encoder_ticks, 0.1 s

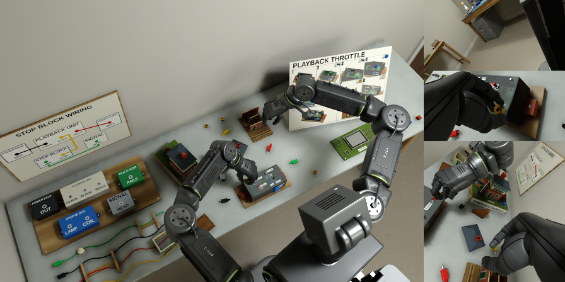R joints 106 69 -99 102 114 -63 -30, 500 -269 1039, -1 -1 -100, 50 86 -2, 8, tips 13 25 104, 13 54 105, 5 36 63, -8 34 56, -17 33 50. L joints 86 9 -95 81 123 -73 -76, 417 -88 929, 0 1 -100, 77 64 1, 11, tips 13 -26 105, 21 -50 106, 5 -50 106, -9 -36 47, -18 -35 43. Torso joints 702. Base. Camera 67 393 2256, 37 -32 -87, -64 -77 2
3252,2837,920,3213,3347,1336,1702,8,13,25,104,13,54,105,5,36,63,-8,34,56,-17,33,50,3031,2154,968,2965,3444,1223,1185,11,13,-26,105,21,-50,106,5,-50,106,-9,-36,47,-18,-35,43,702,0,0,2048

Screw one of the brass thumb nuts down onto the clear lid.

3254,2837,920,3212,3348,1334,1702,8,13,25,104,12,54,105,5,36,62,-8,34,55,-18,32,49,3084,2248,904,3140,3340,1483,1570,17,13,-24,105,20,-54,106,5,-54,106,-9,-35,48,-18,-34,44,700,0,0,2048
